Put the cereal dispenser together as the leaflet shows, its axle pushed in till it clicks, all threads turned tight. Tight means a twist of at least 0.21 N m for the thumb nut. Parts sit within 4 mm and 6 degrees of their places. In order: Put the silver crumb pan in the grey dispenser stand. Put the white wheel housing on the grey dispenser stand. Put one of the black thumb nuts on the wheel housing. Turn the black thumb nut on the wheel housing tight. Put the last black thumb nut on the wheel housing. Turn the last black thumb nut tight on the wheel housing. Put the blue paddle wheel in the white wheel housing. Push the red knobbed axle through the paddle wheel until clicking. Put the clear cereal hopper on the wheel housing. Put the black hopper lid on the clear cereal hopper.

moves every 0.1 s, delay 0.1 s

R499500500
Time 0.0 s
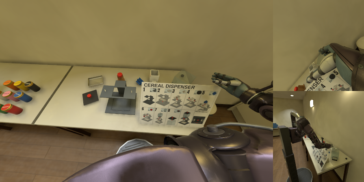C555 R587579322421515560561533572081t513490603i518589604m503590605r489590602l476588586e599511245

hold
Ri501500500r500491501l500498501
Rm501500500r500464495l502480506
Ri502500500m502500500r502446473l505455497
Rr502455456l506448474
Rl504465460
hold
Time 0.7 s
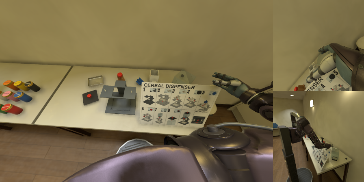C555 R587579322421515560561533572081t513490603i520589604m505590605r491534570l481537575e599511245

Rl500499486
Rt500501500i500499500m500499500r500500495l500501495
R498495501t500512501i500485501m500488500
R498487501
R498482500t500515501i500487500m500488500
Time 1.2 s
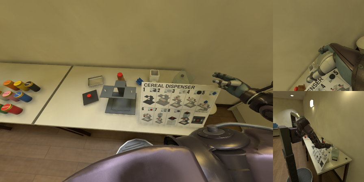C555 R587578322421515560561533572074t513495604i520581605m505584605r491533556l482533550e598509244

R498482500t500512500i500489500m500488500
R499487500t500513500i500488500m500488500
Rt500513500i500488500m500488500
Rt500512500i500490500m500488500
Ri500495500m500495500
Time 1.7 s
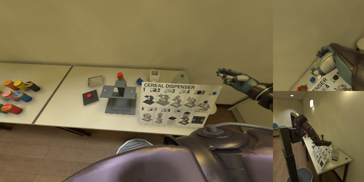C555 R587572322421515560561533572037t513514605i520562605m505566605r491533555l482533550e596505243

Rt500503500i500497500m500495500
Rm500498500
Rt501508498i500494499m500494498r500501499l501500499
R497500501t500501500i500499500m500499500r500501500l501500500
Rt500509498i500496499m500496499r500500499l500500499
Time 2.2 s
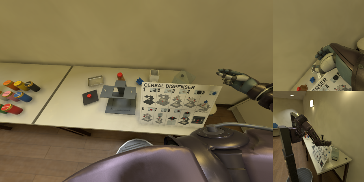C555 R587572322421515560561533572020t513524604i520555605m505557604r491534555l482533550e596505243

Rt499497501i500502501m500501501r500500501l500500501
Ri500502500
hold
Rt500498500
B500501500
B500506500
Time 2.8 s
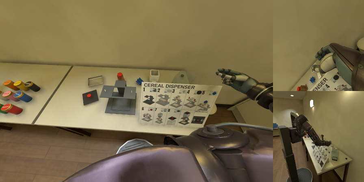C555 R587572322421515560561533572024t512521605i520557605m505558605r491534556l482533550e595505243

R498499500 B501515500
B502526500
B503535500
B504544500
B505552500
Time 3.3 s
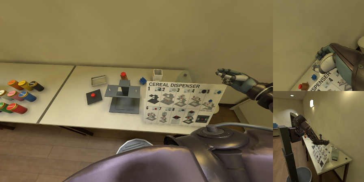C555 R586572322421515560561533572024t512521604i520558605m505558605r491534556l482533550e592505242

B505558500
B505563500
B505566500
B506567500
B506566500
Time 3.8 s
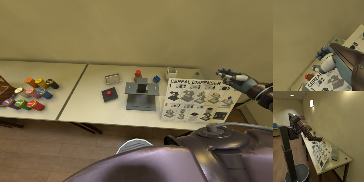C555 R587572322421515560561532572024t512521604i520558605m505558605r491534556l482533550e592505242

B506566500
B505561500
B505558500
B504550500
B503544500
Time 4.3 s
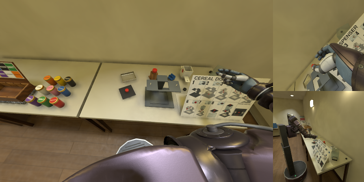C555 R587572322421515560561532572024t512521604i520558605m505558605r491534556l482533550e594505242

B503535500
B502525500
B501515500
B501506500
hold
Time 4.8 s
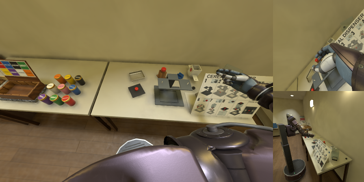C555 R587572322421515560561532572024t512521604i520558605m505558605r491534556l482533550e597505243

hold
hold
hold
R497499500
R496504502499499500500
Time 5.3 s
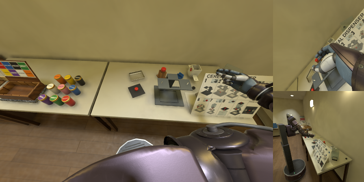C555 R587572322421515560561533572024t512521604i520558605m505558605r491534556l482533550e596505243

R489512505498496500500e508511503
R478521509496492500500e514521504
R466529513495488500500e519530507
R455534516495485498500e521538513
R443535519496481496500e521546519
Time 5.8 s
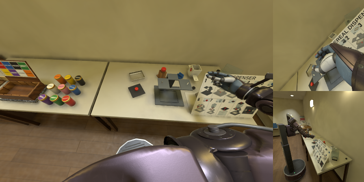C555 R576582326414518548551537578024t512521604i520558605m505558605r491534556l482533550e603517246

R434532521497478494500e519551525
R427526523500477491500e514555533
R423518524504476488500e508553539
R423508524508477486500
R427499523512480485500
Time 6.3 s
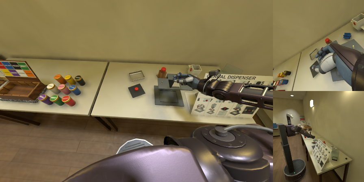C555 R541596336406532512522531593024t512521604i520558605m505558605r491534556l482533550e608544263

R432491521514483485500
R441485519515487486500
R451482515514490488500
R461482512512493491500e485513530
R472485508509495494500e488506522
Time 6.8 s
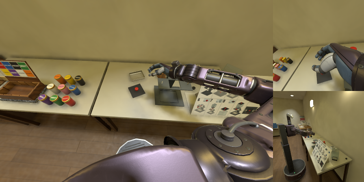C555 R511590345415553499501505600024t512521604i520558605m505558605r491534556l482533550e601560284

R484490504506498497500
R493496501
R498499499501500500500
hold
hold
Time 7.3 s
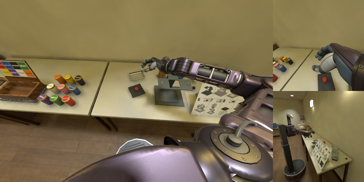C555 R505587347417556500498497600024t512521604i520558605m505558605r491534556l482533550e598561287

hold
hold
R500500499
hold
hold
R499499499
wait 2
R498508506502499494500
R496517513504498487500
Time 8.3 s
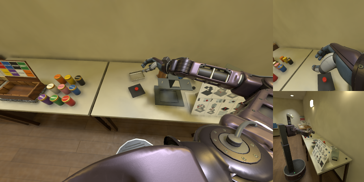C555 R506587347418557500498497600024t512521604i520558605m505558605r491534556l482533550e598561288

R494528522506498479500
R493535529507498474500
R492540533509497470500
R491543534510497468500
R490544534510497467500
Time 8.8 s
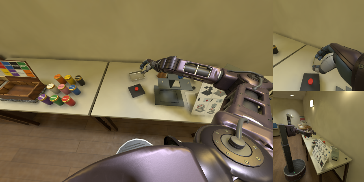C555 R504605361448585506489487599024t512521604i520558605m505558605r491534556l482533550e585568302

R491544534510497467500e458512530
R491545534510497468500
R491545534510497468500
R491544532510497469500
R492542530510497470500
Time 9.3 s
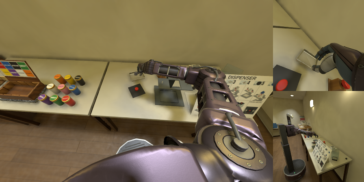C555 R501628379501598520474481595024t512521604i520558605m505558605r491534556l482533550e561575315

R493533523508497476500
R495523516505498483500
R498513508503499491500
R499504502502500497500
hold
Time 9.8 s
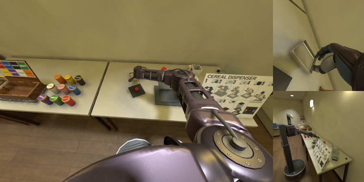C555 R500641389530591530464482592024t512521604i520558605m505558605r491534556l482533550e547580317

hold
hold
R499507497
R499515496500499501500e497505498
R499522496
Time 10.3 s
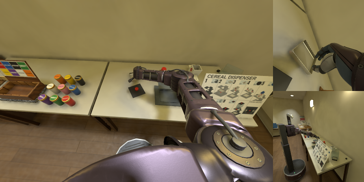C555 R500643388529591530464481592024t512521604i520558605m505558605r491534556l482533550e546582317

R499523497
R499522497
R499517498
R500514499
R500511499
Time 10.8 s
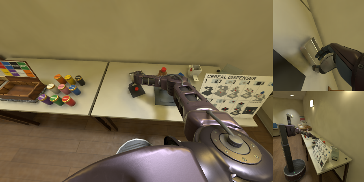C555 R500654387529591530464481591024t512521604i520558605m505558605r491534556l482533550e542587315

R499506499
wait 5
R500499499
hold
hold
hold
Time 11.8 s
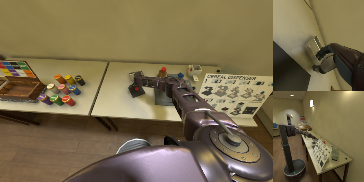C555 R500657387529591530464481591024t512521604i520558605m505558605r491534556l482533550e541588314

Rt500505500i500496500m500495500
R500499499501501500500
R500499499500500500500i500496500m500495500
R499499499500499500500t500504500i500496500m500495500
Rt500504500i500496500m500495500
R499499499501501500500i500496500m500495500
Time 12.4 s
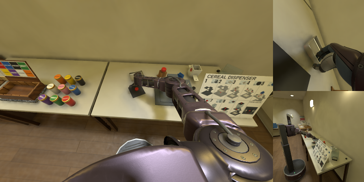C555 R500657387528591531464480591011t512527604i520552605m505551606r491534556l482533550e541588314

R500499499500500500500t500504500i500496500
Rt500504500i500496500m500500499
Rt500504500i500496500
R499499499500501500500t500504500i500495500
Rt500504500i500495500m500501500
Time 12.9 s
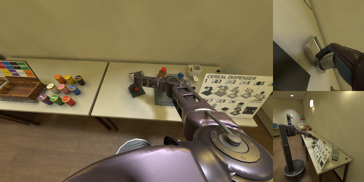C555 R500656387528591531464481591003t513532605i520547606m505549605r491534556l482533550e541588314

R499498499500500500500t500501500i500499500
R500493499t502514494i498493497m500494498r500500498l500500499
R500486499t504528485i496487493m499487494l500500498
R499478499t506535477i495481489m499483490r500500497l501500498
R499472499t505532479l501500498e511484507
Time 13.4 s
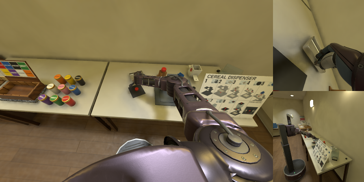C555 R500652387528591530464481591000t512537603i518546605m504548604r492534554l482533549e544586315

R499465499t506531480i497479489m499483490r500500498l501500498e513480508
R499460499t506530481r500500498e514478507
R499458499i495480489m499481489r500500498l500500498e513479506
R500457499e512478505
R499457499m497481488r500500498l500500498
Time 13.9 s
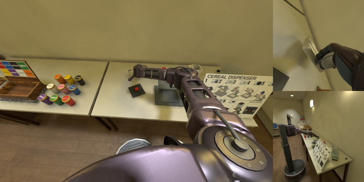C556 R500632387528591530464481591000t511538603i520545605m506549605r492534551l482533546e551575318

R499457499
R499458499
R500457499t507529481i495481490m498480487r500501498l500501498
R500458499e506479503
R499458499e505476503
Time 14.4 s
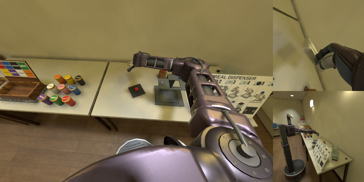C555 R500611387528591530464481591000t511538603i520545605m505549605r492534549l482534544e555565320

R499464499
R499471499t508529482r500501499l500501499
R499483499
hold
hold
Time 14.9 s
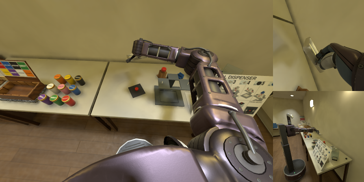C555 R500599387528591530464481591000t511538603i520545605m505549605r492535547l482535543e556558321

hold
hold
hold
hold
R499499498
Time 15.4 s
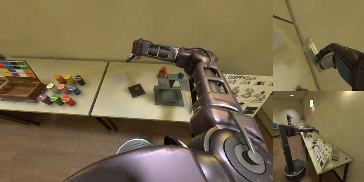C555 R500599387528591530464481591000t511538603i520545605m505549605r492535547l482535543e556558321

hold
Rt509529482m499479486r499501499
hold
hold
B498502496
B490508485
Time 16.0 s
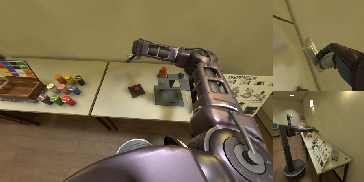C556 R499599387528591530464481591000t512538603i520545605m505549605r491536547l482535543e556558320

B479517470
B470526455
B462534443
B458538437
B456540433
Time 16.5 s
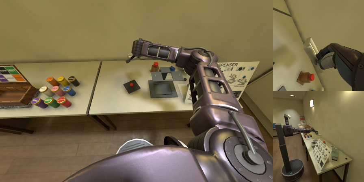C556 R499598387528591530464481591000t512538603i520545605m505548605r491536547l482535543e556558316

Rt508528483i495480489m498479486 B457540433
B459538436
B464532445
B471526455
B481517471
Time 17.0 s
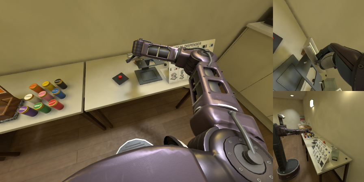C555 R500598388528591531464481591000t513537603i520545605m506548605r491536547l482535543e556558319

B491508486
R499502503
hold
hold
hold
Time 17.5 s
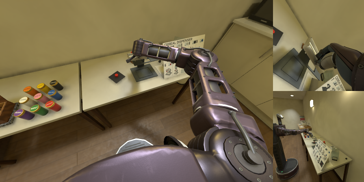C556 R500599387528591530464481591000t513537603i520545605m506548605r491536547l482535543e556558320

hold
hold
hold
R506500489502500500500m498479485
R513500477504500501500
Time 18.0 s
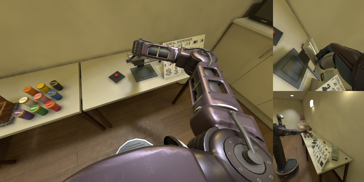C556 R500599387528591530464481591000t513537603i520545605m506548605r491536547l482535543e557559320

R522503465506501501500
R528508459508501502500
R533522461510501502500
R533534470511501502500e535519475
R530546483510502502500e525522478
